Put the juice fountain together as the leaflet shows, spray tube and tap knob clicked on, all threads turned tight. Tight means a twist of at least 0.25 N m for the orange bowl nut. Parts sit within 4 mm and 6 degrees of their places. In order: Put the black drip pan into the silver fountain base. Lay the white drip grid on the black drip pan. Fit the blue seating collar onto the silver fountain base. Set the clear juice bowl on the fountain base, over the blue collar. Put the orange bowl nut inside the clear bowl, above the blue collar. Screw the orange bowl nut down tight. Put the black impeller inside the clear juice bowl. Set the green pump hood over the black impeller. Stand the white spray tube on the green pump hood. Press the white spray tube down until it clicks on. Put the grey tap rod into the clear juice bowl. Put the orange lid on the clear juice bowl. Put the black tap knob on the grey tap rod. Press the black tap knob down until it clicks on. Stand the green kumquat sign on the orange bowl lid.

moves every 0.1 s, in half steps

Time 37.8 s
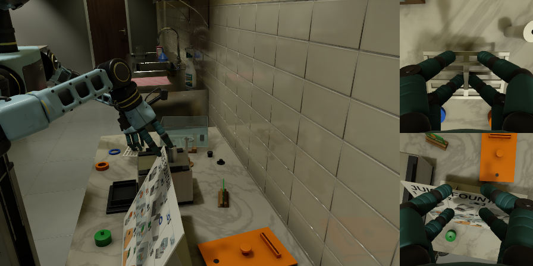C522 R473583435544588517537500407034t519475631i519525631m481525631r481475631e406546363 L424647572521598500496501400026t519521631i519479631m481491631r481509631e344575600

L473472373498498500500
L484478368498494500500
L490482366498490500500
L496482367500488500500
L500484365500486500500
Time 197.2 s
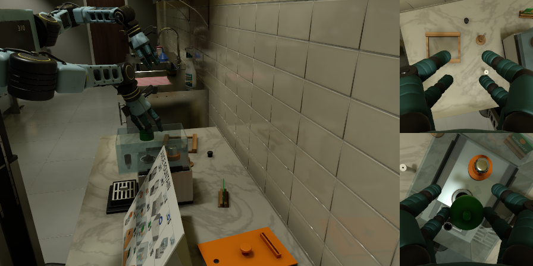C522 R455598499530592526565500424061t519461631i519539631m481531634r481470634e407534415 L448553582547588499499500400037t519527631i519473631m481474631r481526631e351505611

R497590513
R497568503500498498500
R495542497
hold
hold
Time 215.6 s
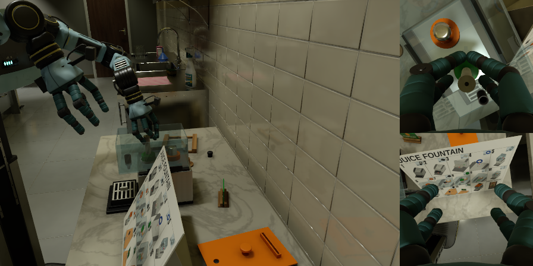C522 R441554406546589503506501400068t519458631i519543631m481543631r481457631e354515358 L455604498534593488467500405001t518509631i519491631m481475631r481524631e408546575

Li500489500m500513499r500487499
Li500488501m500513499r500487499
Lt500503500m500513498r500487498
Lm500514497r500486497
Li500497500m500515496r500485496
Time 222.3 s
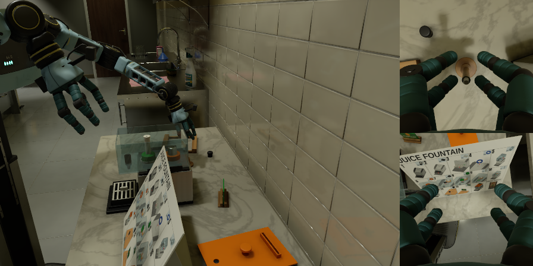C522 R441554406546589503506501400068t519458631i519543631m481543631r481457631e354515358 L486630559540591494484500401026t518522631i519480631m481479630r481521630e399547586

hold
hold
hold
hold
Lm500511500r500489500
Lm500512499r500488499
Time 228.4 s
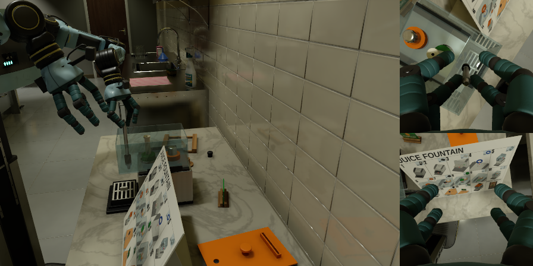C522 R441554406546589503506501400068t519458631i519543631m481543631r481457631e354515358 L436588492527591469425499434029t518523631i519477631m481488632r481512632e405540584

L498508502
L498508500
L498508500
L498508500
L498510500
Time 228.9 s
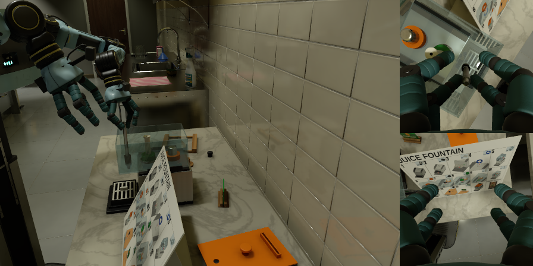C522 R441554406546589503506501400068t519458631i519543631m481543631r481457631e354515358 L436590492526591469425499434029t518523631i519477631m481488632r481512632e404540584

L498512502
L498512502
L498512502
L496514501
L496514501
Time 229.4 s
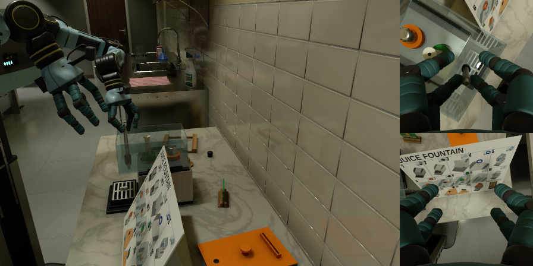C522 R441554406546589503506501400068t519458631i519543631m481543631r481457631e354515358 L436593492526591469425499434029t518523631i519477631m481488632r481512632e404541584

L498514500
L498512500
L498510502
L498508502
L498506502
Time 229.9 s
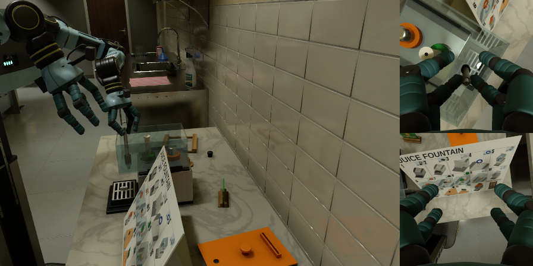C522 R441554406546589503506501400068t519458631i519543631m481543631r481457631e354515358 L436595492526591469425499434029t518523631i519477631m481488632r481512632e404542584

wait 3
Lm500507497r500492497
Lm500499500r500501500
Lt500502500i500498500m500498500r500502500
Lt500505500i500495500m500496500r500504500
Lt500507500i500493500m500488499r500512499
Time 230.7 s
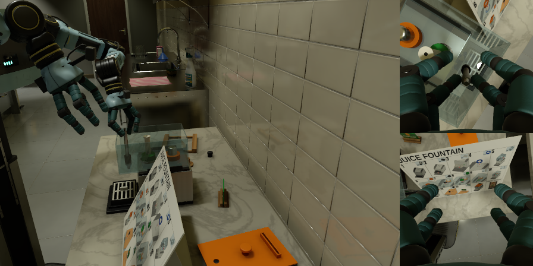C522 R441554406546589503506501400068t519458631i519543631m481543631r481457631e354515358 L436596492526591469425499434035t518526631i519475631m481485632r481515632e404543584

Lt500502500i500498500m500486499r500514499
Lt500499500m500490499r500510499
hold
hold
hold
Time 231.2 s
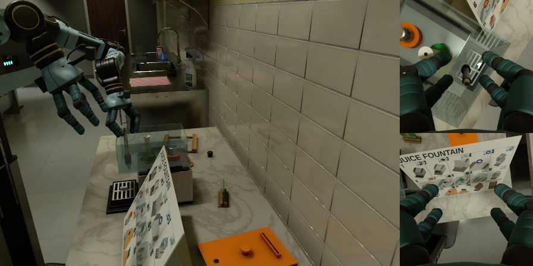C522 R441554406546589503506501400068t519458631i519543631m481543631r481457631e354515358 L436596492526591469425499434037t518527631i519473631m481473631r481526631e404543584

L498496500
L498482500m500501500
L498464502
L499446504500498500500
L500436510500496500500
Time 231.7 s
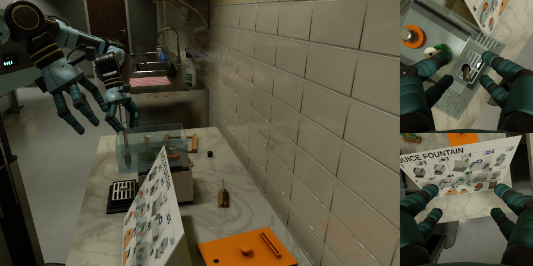C522 R441554406546589503506501400068t519458631i519543631m481543631r481457631e354515358 L436590493527591469426499433037t518526631i519474631m481474631r481526631e404541584

L509424531500488498500
L520416555499480496500
L529412580499470496500
L537414594499464496500
L541418606499460496500
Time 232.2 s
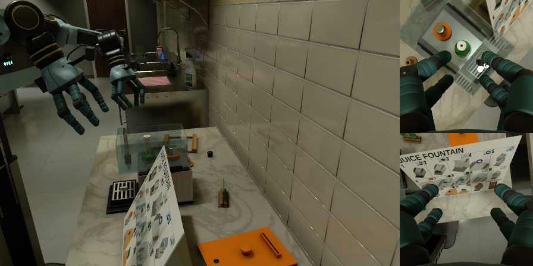C522 R441554406546589503506501400068t519458631i519543631m481543631r481457631e354515358 L441573506534590474439500421037t518526631i519474631m481474631r481526631e401533592

L545422611497458495500
L547428613497458495500
L547432615499458494500
L545438613499462496500
L542444608499468496500
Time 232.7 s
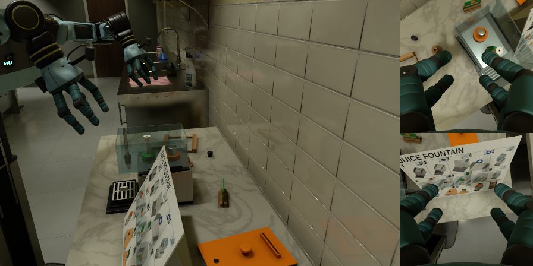C522 R441554406546589503506501400068t519458631i519543631m481543631r481457631e354515358 L452558530543589483464500407037t518526631i519474631m481474631r481526631e389523602

L533454587500478498500
L522466565500486498500
L512480536
hold
hold
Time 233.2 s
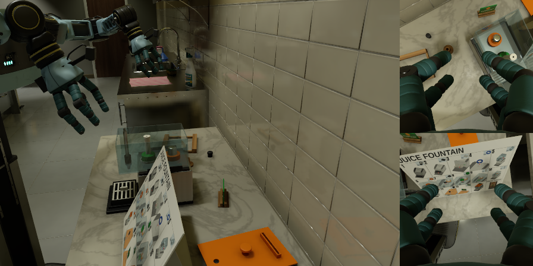C522 R441554406546589503506501400068t519458631i519543631m481543631r481457631e354515358 L456553540545588486471500404037t518526631i519474631m481474631r481526631e383520606

L498498500
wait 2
B501499503
B506496512
B513491524
B520486537
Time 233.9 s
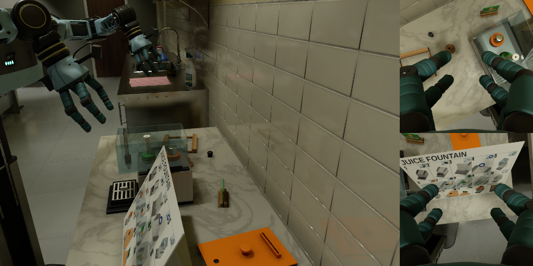C522 R445553409547588505509500400068t519458631i519543631m481543631r481457631e362515357 L455553543546588488475500403037t518526631i519474631m481474631r481526631e382520605

B526482548
B531479558
B535477565
B538475571
B540474575
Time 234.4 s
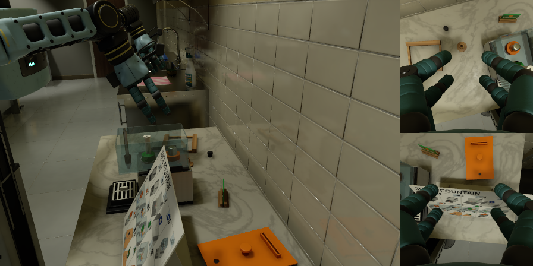C522 R477554423544589515531501405068t519458631i519543631m481543631r481457631e406515355 L457553556547588499497500400037t518526631i519474631m481474631r481526631e371520601

B540474576
B539475574
B538476570
B535477564
B530480557
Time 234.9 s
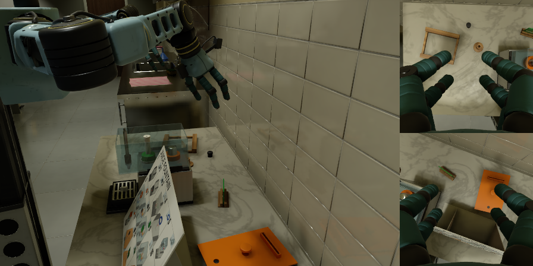C522 R510554450538589526556501417068t519458631i519543631m481543631r481457631e459515366 L454553573546588511524500403037t518526631i519474631m481474631r481526631e358520593

B524483547
B519487536
L491498501 B512491524
B505496511
hold
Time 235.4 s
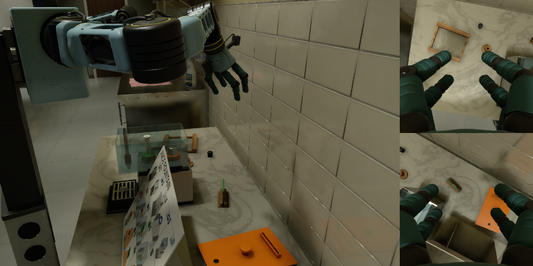C522 R521554465534589531565501424068t519458631i519543631m481543631r481457631e481515374 L451553581544588517536500407037t518526631i519474631m481474631r481526631e353520588

hold
hold
hold
hold
hold
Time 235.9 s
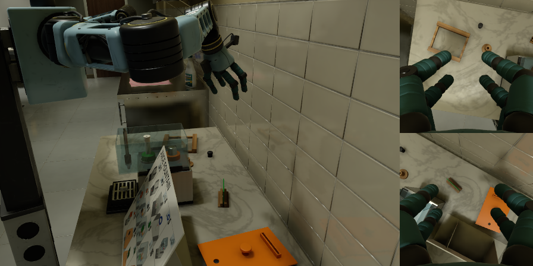C522 R520554465535589531565501424068t519458631i519543631m481543631r481457631e481515375 L451553581544588517536500407037t518526631i519474631m481474631r481526631e354520589

hold
hold
hold
hold
hold
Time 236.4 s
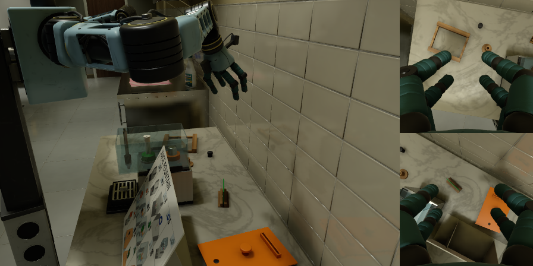C522 R520553465535589531565501424068t519458631i519543631m481543631r481457631e481515375 L451553580544588517536500407037t518526631i519474631m481474631r481526631e353520589

R502516492t500504500i500496500m500497500r500503500
R504536482499500502500t500505500i500489500m500490500r500511500
R507566466496502503500t500505500i500495500m500490500
R513588453496502505500t500505500i500495500m500496500r500505500
R518608444495502506500t500505500i500496500m500496500r500503500
